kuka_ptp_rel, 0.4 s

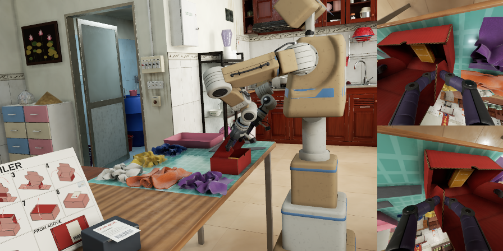R joints 83 25 -123 125 -33 -58 70, 364 -99 924, 55 32 -77, -17 95 27, 0, tips 0 -7 144, 0 7 146. L joints 80 27 -118 124 -34 -57 64, 365 91 924, 53 -34 -77, 20 94 -27, 0, tips 0 6 145, 0 -8 146. Torso joints 592. Base. Camera -151 1516 1287, 44 -88 -16, -90 -44 -7

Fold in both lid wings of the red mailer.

R: PTP_REL {A1 -10.04, A2 6.95, A3 -9.91, A4 -1.98, A5 47.46, A6 2.64, A7 -46.08}
L: PTP_REL {A1 -10.24, A2 6.97, A3 -7.43, A4 -2.01, A5 41.30, A6 3.47, A7 -41.26}
